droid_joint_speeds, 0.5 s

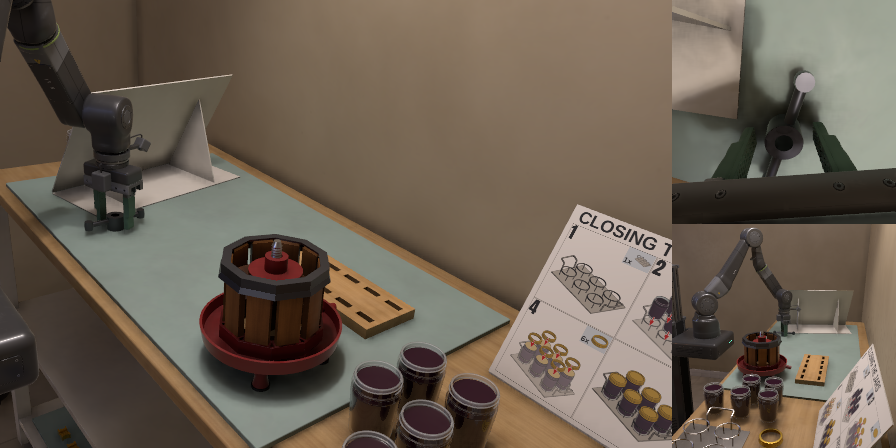R joints -41 46 98 0 36 14, 444 245 31, 0 0 -100, 46 -89 0, 58. Torso joints 520. Base. Camera -44 -929 600, 63 66 -40, 75 -66 10

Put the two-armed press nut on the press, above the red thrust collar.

[0.00, 0.00, 0.00, 0.00, 0.01, -0.02, 0.79, 0.000, 0.000, 0.000, 0.000]
